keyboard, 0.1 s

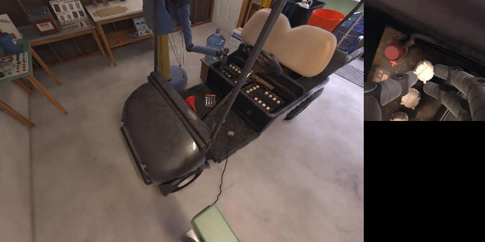R 556 1289 1827, 0 100 0, 59 0 81, 17, tips 0 -23 176, 15 23 178, -15 10 174. Base. Camera 1822, 0 81 59, 100 0 0

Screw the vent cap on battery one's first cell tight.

> a1 s1 e7 x15 thumb 0 1 0 middle 0 -2 -1
